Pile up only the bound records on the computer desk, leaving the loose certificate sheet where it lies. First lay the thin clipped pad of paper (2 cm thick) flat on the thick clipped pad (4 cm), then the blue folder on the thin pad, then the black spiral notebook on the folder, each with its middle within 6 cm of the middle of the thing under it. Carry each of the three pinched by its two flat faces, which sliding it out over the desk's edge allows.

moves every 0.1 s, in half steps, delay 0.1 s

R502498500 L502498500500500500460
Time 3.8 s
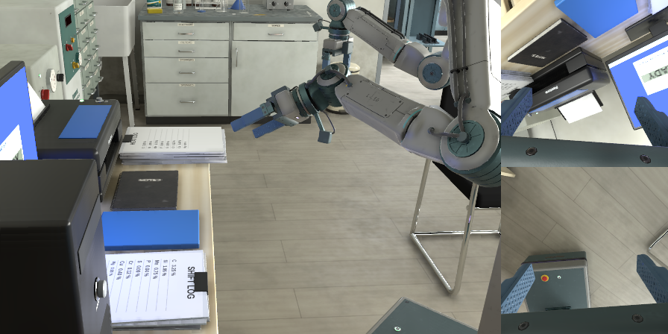C524 R567615692500600500564500577110e633592638 L496602529416552512462458417110e587575444

L485502506510502497460
L457512513525504493460
L429526516548502483500
L411540512569498468460
L410548502580488455474
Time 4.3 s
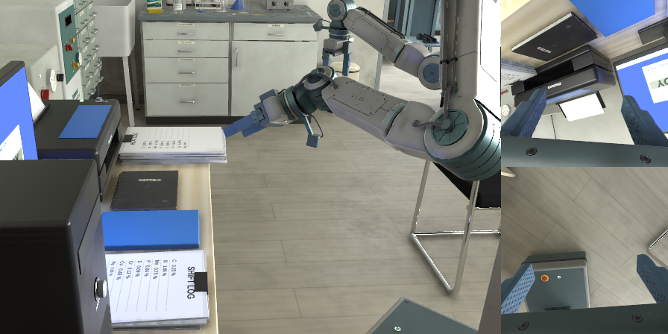C524 R567615692500600500564500577110e632592638 L487606531420554525459480411070e574567439

L422548488583478445500
L439542476580468439500
L455536471577460435500
L466530465573454436500
L472528465572450436500
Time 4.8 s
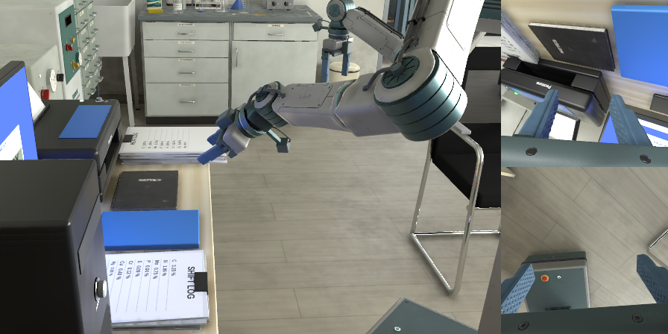C524 R567615692500600500564500577110e633592638 L474616528437564543484543411055e555549433

L476524462570446436500
L480520462568442436500
L484514462566440439500
L486512461564438439500
L486508461562436441500
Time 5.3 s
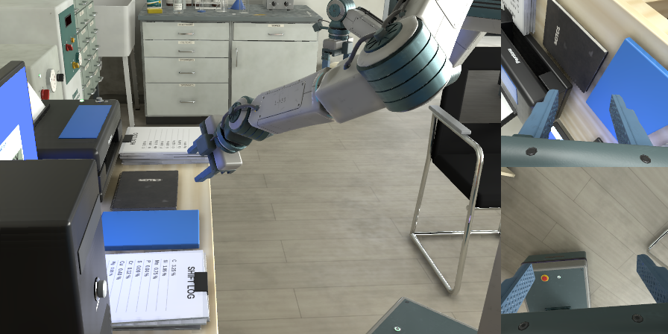C524 R567615692500600500564500577110e633592638 L469620520447567552540574446055e549539431

L486506461562434443500
L486504459562432445500
L486504459562432445500
L485504457563430447500
L485502455563430447500
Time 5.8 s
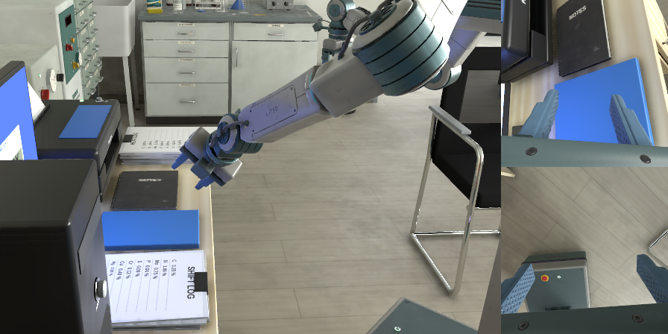C524 R567615692500600500564500577110e633592638 L466622512448564556580560506055e547535430

L488502461554440456500
L493500471537458470500
L496498482524474481500
L501496488515482488500
L501496490513486491500
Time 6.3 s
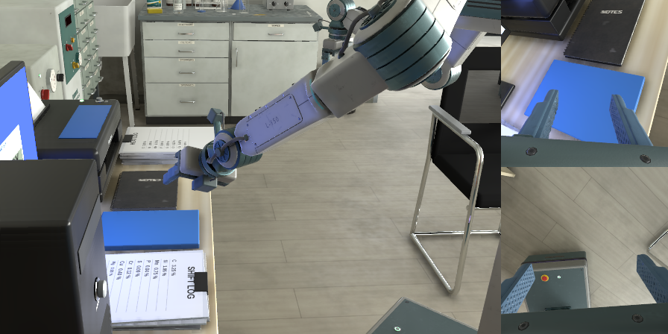C524 R567615692500600500564500577110e633592638 L464623507444561557583535544055e548533429

L501496490511486493500
L501496490511486493500
L501496492509486493500
L501496492509486493500
L501494492509486493500
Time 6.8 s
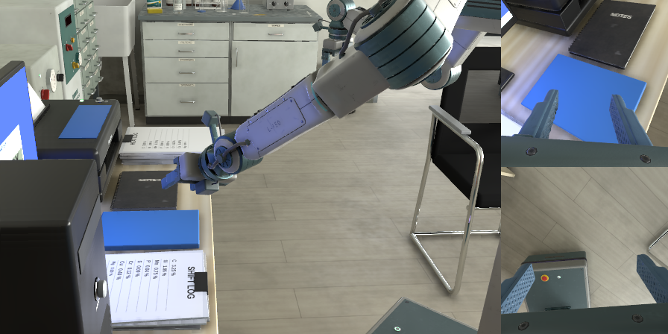C524 R567615692500600500564500577110e633592638 L463624505442559556580527554055e548533429

L501496492511486493500
L498496486519478486500
L495500470534460476500
L491502457549442467500
L488504445558430461500
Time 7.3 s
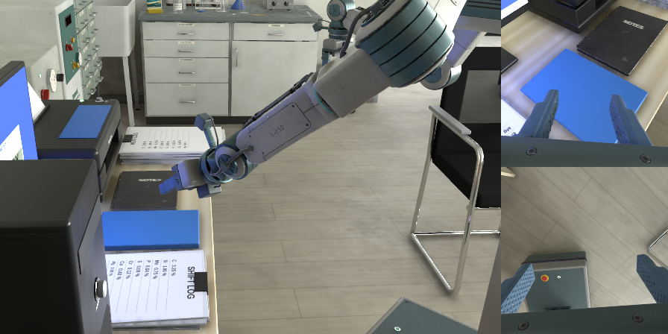C524 R567615692500600500564500577110e633592638 L462624500438557554569507572055e548532428

L487504439562426461500
L489506435564424461500
L492508430564422463500
L494510428565420465500
L498512426565420467500
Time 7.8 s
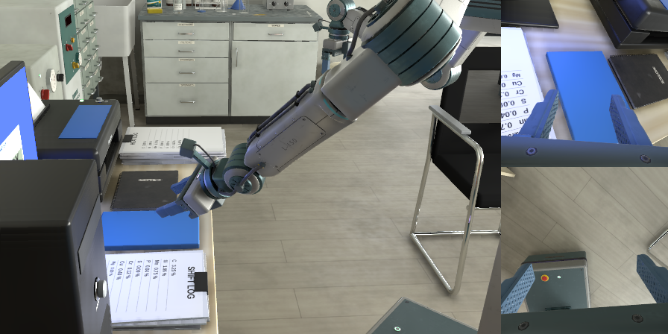C524 R567615692500600500564500577110e633592638 L459626488427554543520457588055e550531427

L502512425565420469500
L506514425565418471500
L512516424565418473500
L516518426564418475500
L520518425564416477500
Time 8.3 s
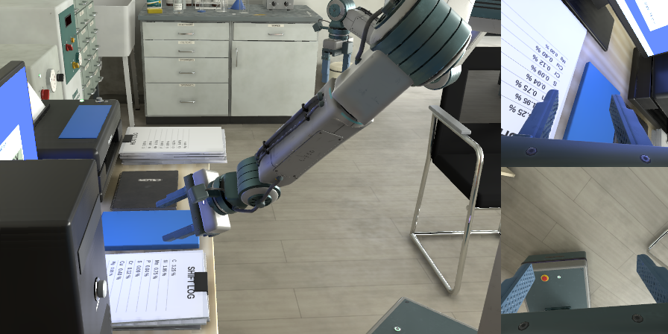C524 R567615692500600500564500577110e633592638 L460630473420555524465424555055e553531426

L523518431560420479500
L524516443553430484500
L522512457539446488500
L515506474523466493500
hold
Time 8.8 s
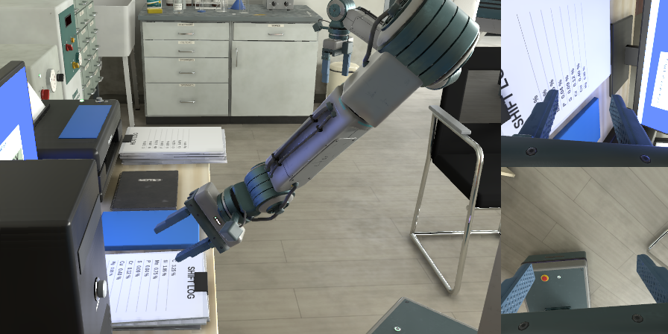C524 R567615692500600500564500577110e633592638 L464633462419559506442419506055e554530425

hold
hold
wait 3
L504494500
L506492499
hold
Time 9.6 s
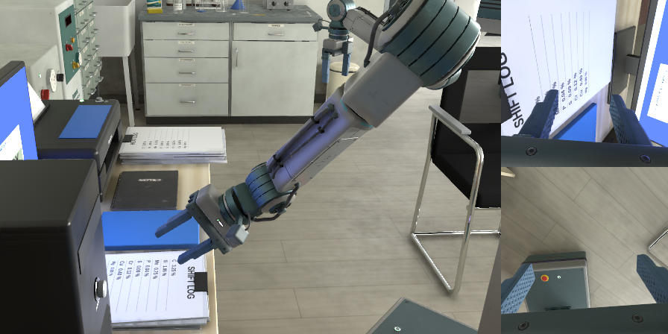C524 R567615692500600500564500577110e633592638 L464633462419559505441419503055e554530425

L504494502
hold
hold
hold
L482514500
L462534502
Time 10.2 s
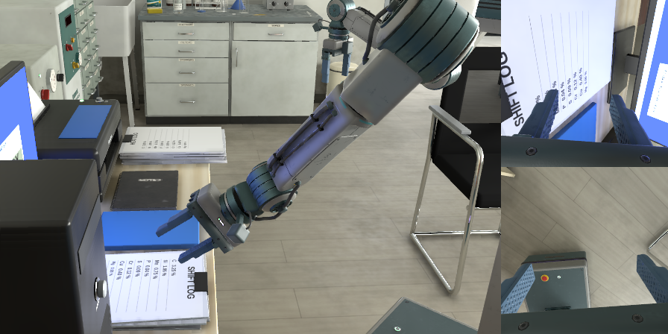C524 R567615692500600500564500577110e633592638 L464633462419559505441419504055e554531425

L450550503
L452556505
L466554506
L487546505
L521530506
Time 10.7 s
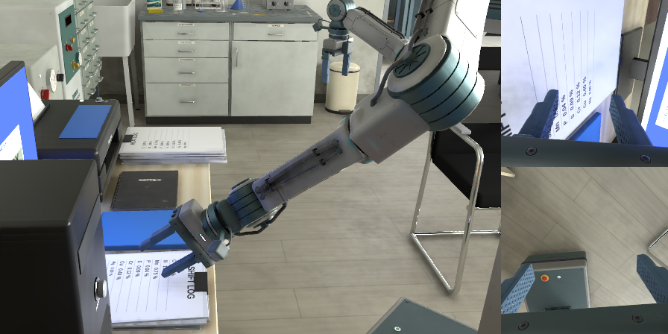C524 R567615692500600500564500577110e632592638 L456643462419559505441419503055e562552431

L553514506
L577504508
L593502508
L593502506
L585502507
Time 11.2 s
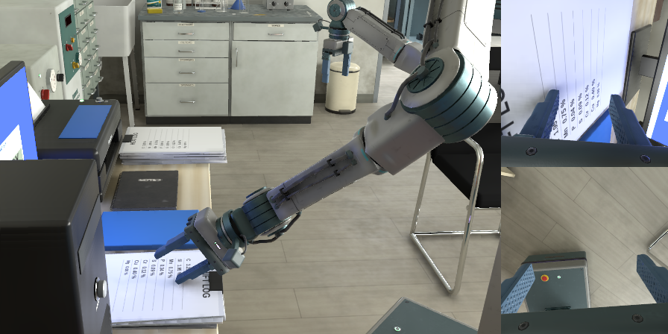C524 R567615692500600500564500577110e633592638 L467646464419558505442419504053e568550428

L561502503
hold
hold
hold
hold
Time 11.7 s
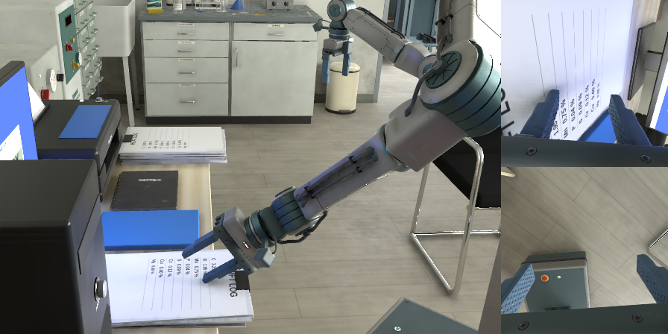C524 R567615692500600500564500577110e632592638 L475646465419558505442419504053e571548426

hold
L520482498500498502500
L536464500501498510500
L571462504500494522500
L602470509500492536500
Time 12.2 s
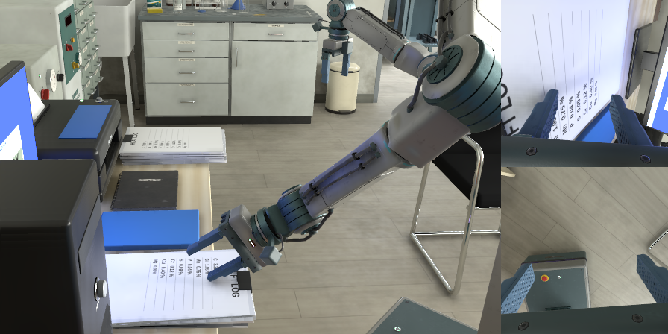C524 R567615692500600500563500577110e632592638 L480643465416555504445416503055e572544424

L626482510499488546500
L634492510500488552500
L616512510500488554500
L589536508500488554500
L559560508500488552500
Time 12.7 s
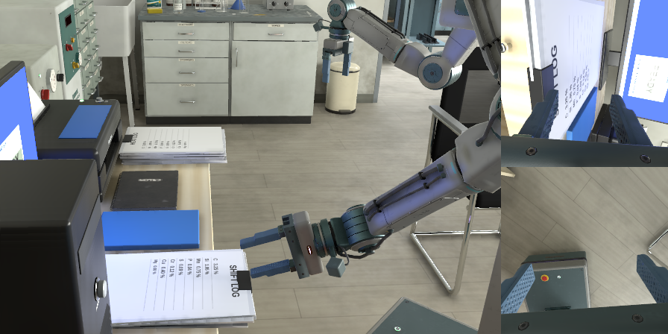C524 R568614692500600500564500577110e632592638 L502643466403524496476403501055e602561432

L533574506499490548500
L495562507500494536500
R502498500 L460542504500496522500
L434518499
L423506494
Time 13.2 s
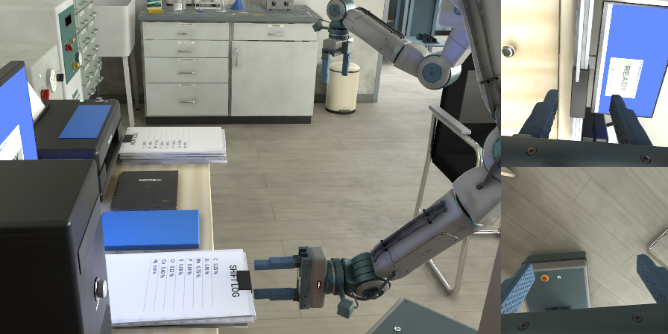C524 R567615692500600500564500577110e632592638 L500654467400501491499400500055e604580450

L425500492500500502500
L433498493
L453496495
hold
hold
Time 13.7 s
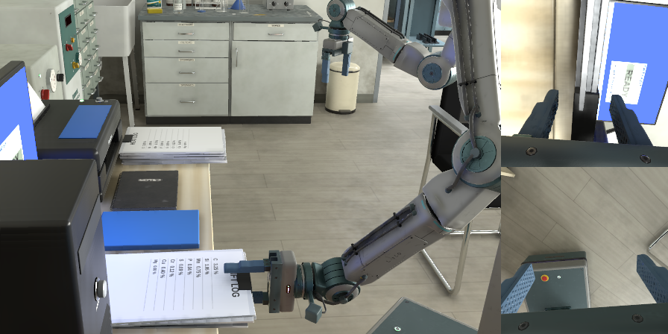C524 R567615692500600500564500577110e632592638 L488654465400500491500400500055e595583452

hold
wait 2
L502498500500500500460
L502498500500500500460
L502498500500500500460
hold
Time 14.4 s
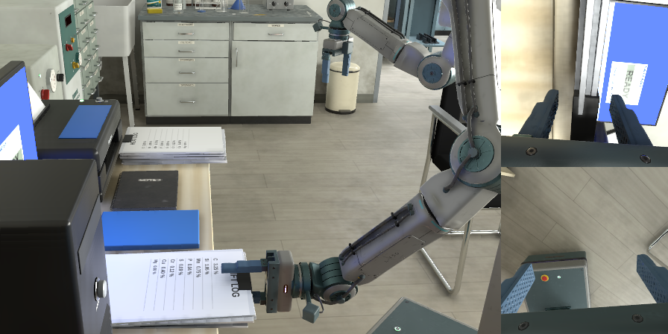C524 R567615692500600500564500577110e632592638 L488654465400500491500400500055e595583452

hold
L502496502500500500460
hold
hold
hold
